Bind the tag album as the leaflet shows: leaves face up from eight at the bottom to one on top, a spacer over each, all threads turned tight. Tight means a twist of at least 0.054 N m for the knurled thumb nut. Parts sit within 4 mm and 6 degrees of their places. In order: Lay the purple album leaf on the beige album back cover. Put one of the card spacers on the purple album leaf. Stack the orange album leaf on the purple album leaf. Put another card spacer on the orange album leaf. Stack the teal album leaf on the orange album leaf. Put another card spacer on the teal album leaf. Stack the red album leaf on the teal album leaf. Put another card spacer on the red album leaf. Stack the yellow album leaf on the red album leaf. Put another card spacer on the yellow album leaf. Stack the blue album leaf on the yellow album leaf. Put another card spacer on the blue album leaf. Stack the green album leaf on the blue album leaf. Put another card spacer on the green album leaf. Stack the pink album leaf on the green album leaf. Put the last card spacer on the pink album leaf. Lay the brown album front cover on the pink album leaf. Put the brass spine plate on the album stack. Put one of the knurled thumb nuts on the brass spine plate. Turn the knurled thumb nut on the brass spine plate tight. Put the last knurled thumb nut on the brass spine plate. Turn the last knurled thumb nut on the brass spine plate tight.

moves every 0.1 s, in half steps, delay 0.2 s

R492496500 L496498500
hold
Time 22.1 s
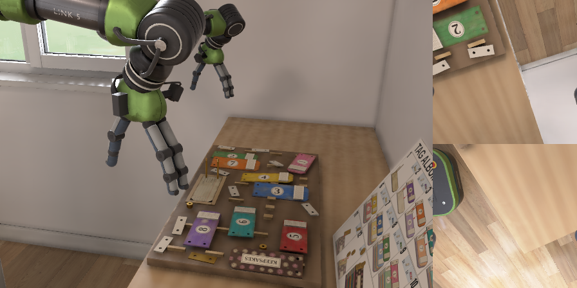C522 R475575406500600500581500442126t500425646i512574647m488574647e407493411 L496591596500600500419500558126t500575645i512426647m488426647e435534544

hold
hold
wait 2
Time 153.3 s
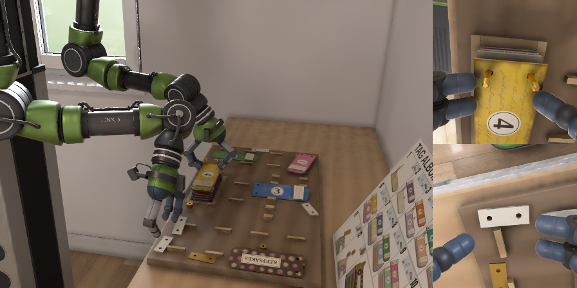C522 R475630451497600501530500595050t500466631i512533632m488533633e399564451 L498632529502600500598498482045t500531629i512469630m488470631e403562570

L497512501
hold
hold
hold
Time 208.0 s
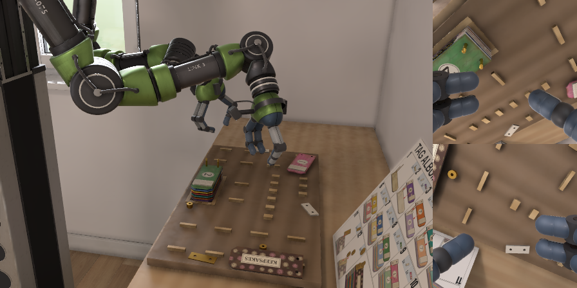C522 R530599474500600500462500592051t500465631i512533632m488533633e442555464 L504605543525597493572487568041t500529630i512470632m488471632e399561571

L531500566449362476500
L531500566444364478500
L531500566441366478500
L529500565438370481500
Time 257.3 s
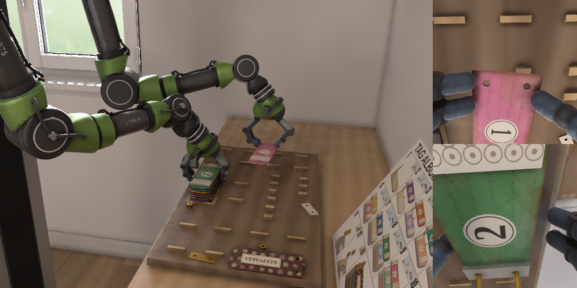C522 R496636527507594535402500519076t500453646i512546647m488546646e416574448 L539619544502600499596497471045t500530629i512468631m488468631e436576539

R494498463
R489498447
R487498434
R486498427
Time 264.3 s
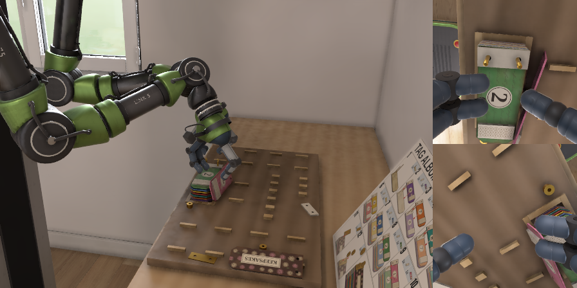C522 R501614483500600500424500565051t500465631i512533632m488533632e419574444 L500620529501600500598499480024t500521629i512480630m488480630e396574539

L527528453499518502500t500495498i500504499m500504499
L522526462499516502500t500501501i500500501m500500501
L516520474t500497499i500503500m500503500
L508512484500506500500t500503502i500499501m500499501
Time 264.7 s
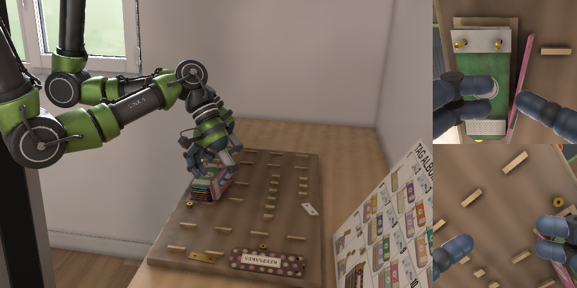C522 R500614476500600500427500569051t500465631i512533632m488533632e417575441 L504623523500600500596500472017t500517627i512483629m488483629e401576539

hold
hold
Lt500501501
hold
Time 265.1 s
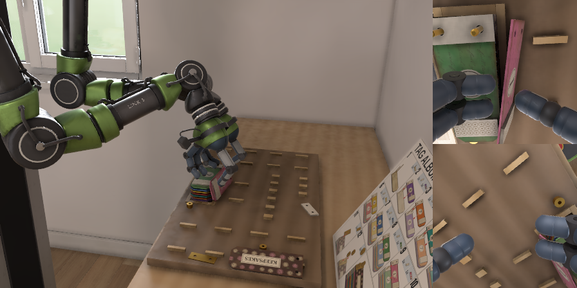C522 R500614476500600500428500569051t500465631i512533632m488533632e417575441 L506626519500600500594500467017t500518629i512484630m488483630e404576539

hold
L498504499
L498508499500502500500
L499516497
L501520498
L501520498
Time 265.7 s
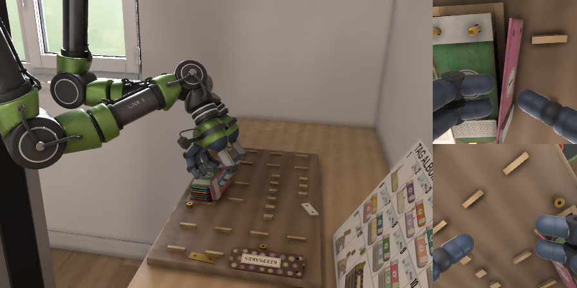C522 R500614476500600500428500569051t500465631i512533632m488533632e417575441 L506627519500600500594500467019t500519630i512483630m488483630e404576539

L501518498
L501514498
L498510499t500496500i500504500m500504500
L498506499t500495500
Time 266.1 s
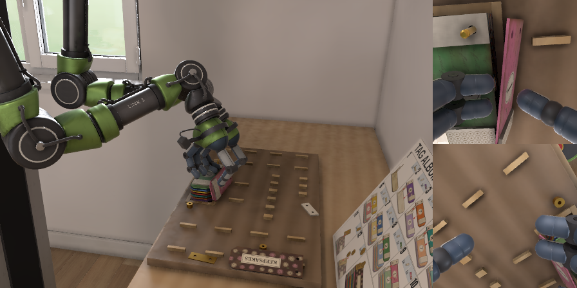C522 R500614476500600500428500569051t500465631i512533632m488533632e417575441 L506630519500600500594500466019t500519630i512483630m488483630e405576539

L501502498t500495500i500505500m500505500
Lt500495500i500505500m500505500
Lt500495500i500505500m500505500
L501500498t500495500i500505500m500505500
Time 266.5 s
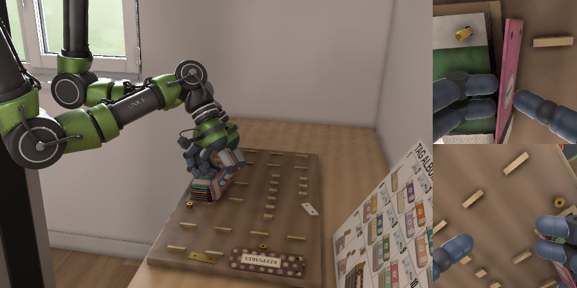C522 R500614476500600500428500569051t500465631i512533632m488533632e417575441 L507631519500600500594500466011t500514630i512487630m488486630e405576539

Lt500495500i500505500m500505500
Lt500495500i500505500m500505500
Lt500499499i500500499m500500499
Lt500498497i500501498m500501498
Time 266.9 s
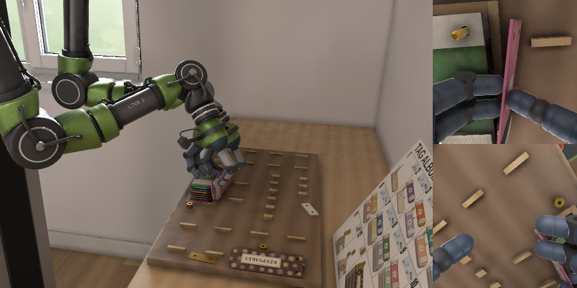C522 R500614476500600500428500569051t500465631i512533632m488533632e417575441 L507631519500600500594500466000t500509630i512492631m488492630e405576539

Lt500496496i500503498m500503498
Lt500495496i500504498
Lt500496498
R498498499
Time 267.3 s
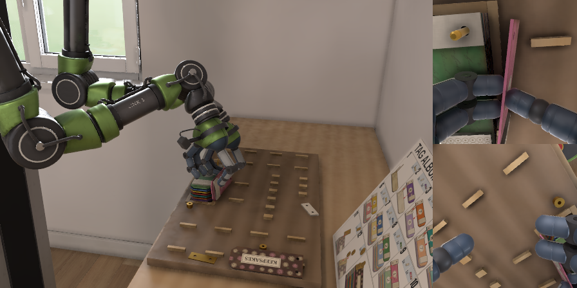C522 R500614476500600500428500569051t500465631i512533632m488533632e417575441 L507631519500600500594500466000t500508629i512492630m488492630e405576539

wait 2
L501498498
L503496499
L508492497
L510486498
L518482500
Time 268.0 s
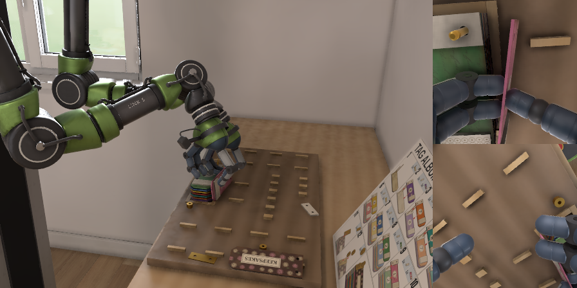C522 R500614476500600500428500569051t500465631i512533632m488533632e417575441 L507631519500600500594500466000t500508629i512493630m488493630e406576539

L522478505500498500500
L528476512500496500500
L528478524500494500500
L530480538501492498500
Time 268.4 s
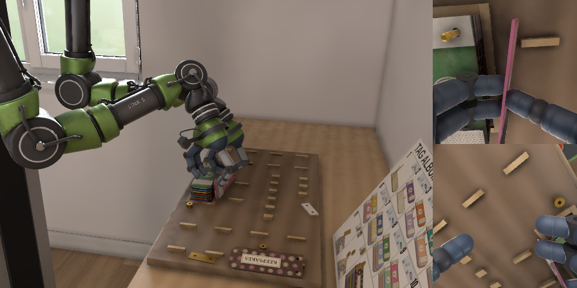C522 R500614476500600500428500569051t500465631i512533632m488533632e417575441 L510629519500600500594500466000t500508629i512493630m488493630e408577539

L530484554501490498500
L528488571500488496500
L527492586499488493500m500504498
L528496602497488485500
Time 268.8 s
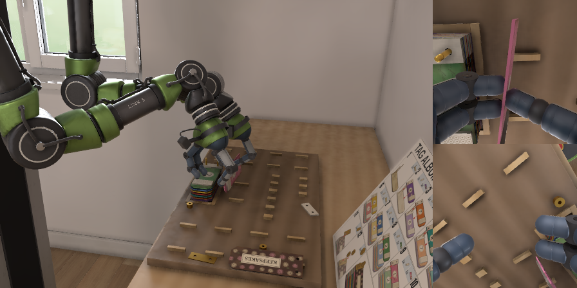C522 R500614476500600500428500569051t500465631i512533632m488533632e417575441 L515626524500600500595500470000t500508629i512493630m488493630e412577538

L528500614496488473500
L527502625493488462500
L524506632491490452500
L522510635490492445500
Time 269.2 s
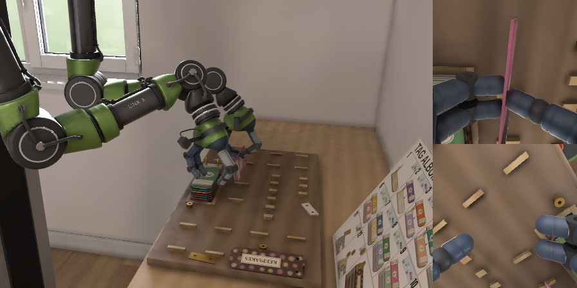C522 R500614476500600500428500569051t500465631i512533632m488533632e417575441 L520626538507600498597493476000t500508629i512493630m488493630e413577536

L521514633490494441500
L520514621490496441500
L517514606492496442500
L513514583492496446500
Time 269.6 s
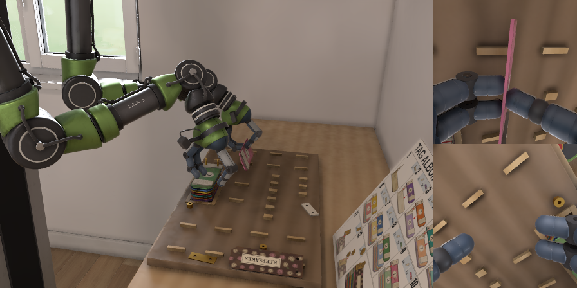C522 R500614476500600500428500569051t500465631i512533632m488533632e417575441 L525627558532594492592467481000t500508629i512493630m488493630e410577533

L507512560495496454500
L505508539496498464500
L501502523499498477500
hold
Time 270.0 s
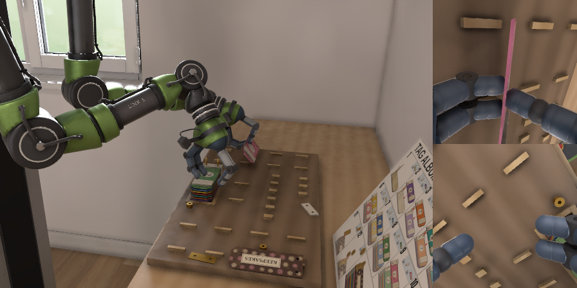C522 R500614476500600500428500569051t500465631i512533632m488533632e417575441 L528630572557581488580441485000t500508629i512493630m488493630e413577532

hold
hold
L498498499501500498500
hold
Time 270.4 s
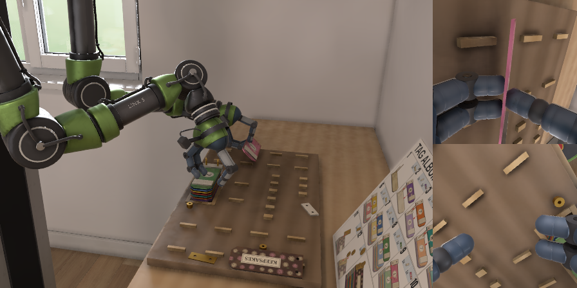C522 R500614476500600500428500569051t500465631i512533632m488533632e417575441 L529630575565575488573434486000t500508629i512493630m488493630e414577533

hold
hold
L498504499
L498508499
L498514499
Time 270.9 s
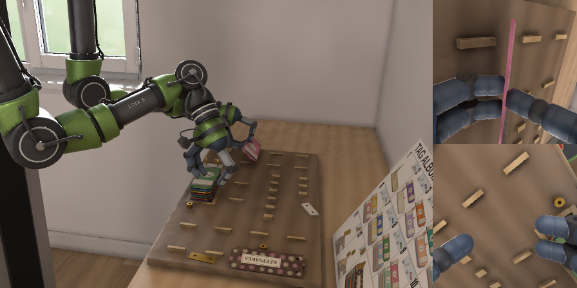C522 R500614476500600500428500569051t500465631i512533632m488533632e417575441 L529630575566574488573433486000t500508629i512493630m488493630e414577532

L498518499
L498518499
L498516499
L498512499
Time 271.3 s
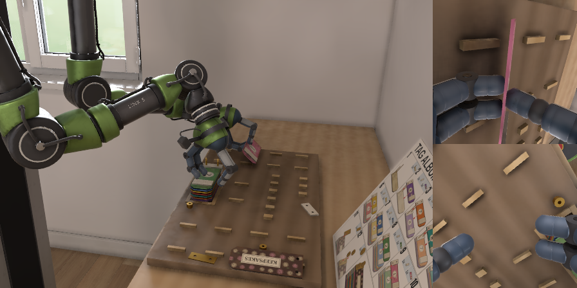C522 R500614476500600500428500569051t500465631i512533632m488533632e417575441 L529632575566574488573433486000t500508629i512493630m488493630e415577533

L496510498
L497506496
Lt500497499m500503498
Lt500499500i500501500m500501500
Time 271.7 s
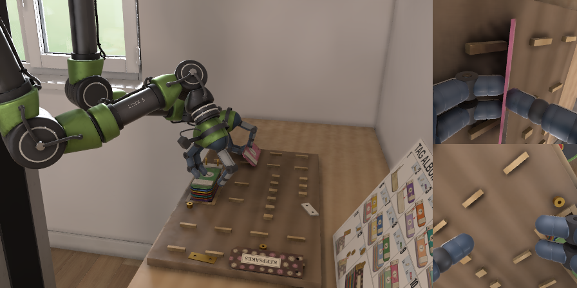C522 R500614476500600500428500569051t500465631i512533632m488533632e417575441 L529635575566574488573433486000t500508629i512493630m488493630e415577533

L498500499t500501500i500499500m500499500
Lt500502500i500498500m500498500
Lt500503500i500496500m500497500
Lt500504500i500495500m500496500
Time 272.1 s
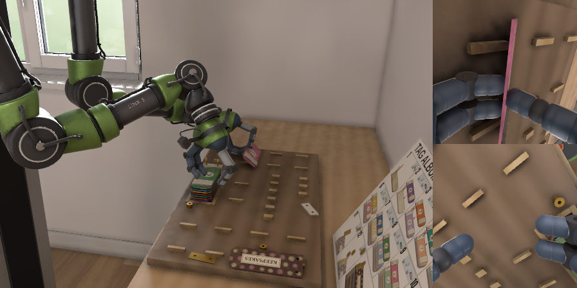C522 R500614476500600500428500569051t500465631i512533632m488533632e417575441 L529635575566574488573433486000t500509630i512492630m488492630e415577533

Lt500505500m500495500
hold
hold
Li500499500
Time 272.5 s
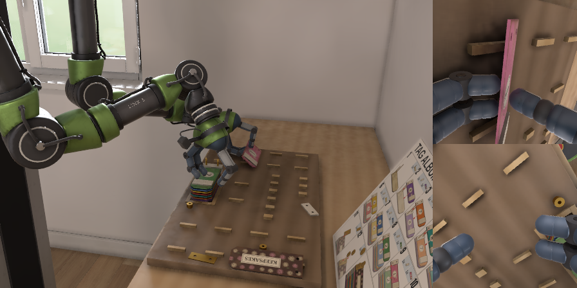C522 R500614476500600500428500569051t500465631i512533632m488533632e417575441 L529635575566574488573433486008t500513629i512488630m488488630e415577534

hold
hold
hold
L496496498
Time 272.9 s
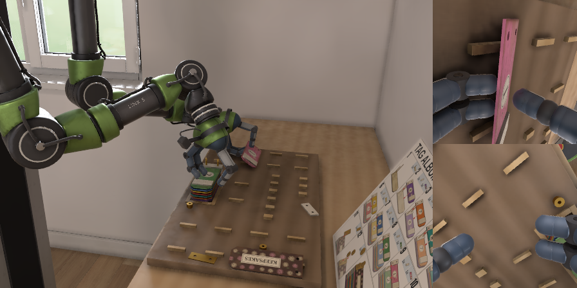C522 R500614476500600500428500569051t500465631i512533632m488533632e417575441 L529635575566574488573433486012t500515629i512486630m488486630e415577534

L494494499
L491490500
L488488501
L488486501
L487484500
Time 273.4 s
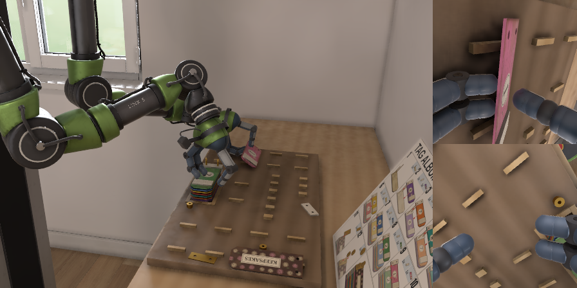C522 R500614476500600500428500569051t500465631i512533632m488533632e417575441 L528635575566574488573433486012t500515629i512486630m488486630e415577533

L484482501
L484480501t500504500i500496500m500496500
L487484500501500503500t500513500i500487500m500487500
L491488500501500507500t500518502i500481502m500481502
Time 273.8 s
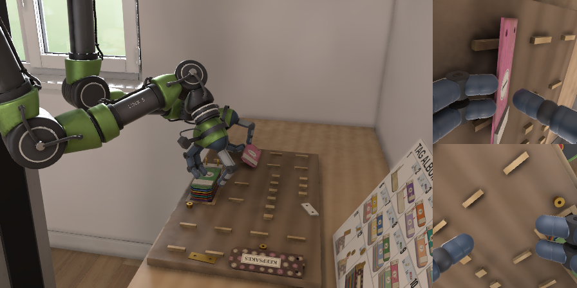C522 R500614476500600500428500569051t500465631i512533632m488533632e417575441 L526632576566574488573433486012t500515629i512486630m488486630e414577532

L495488502503500515500m500485502
L496486503505500525500t500508501
L502484505506500537500
L504482509507500547500
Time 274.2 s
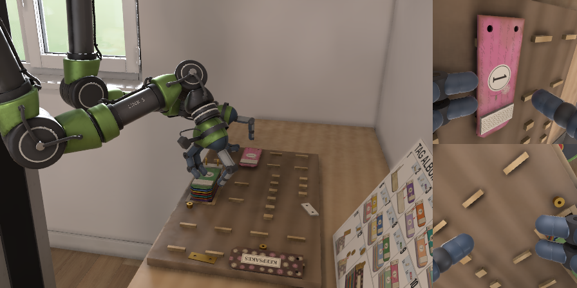C522 R500614476500600500428500569051t500465631i512533632m488533632e417575441 L525631576562578489576437485047t500532631i512469632m488469632e413577531

L510484516509500552500
L515486524510500555500
L518490530512498556500
L523494534512498556500
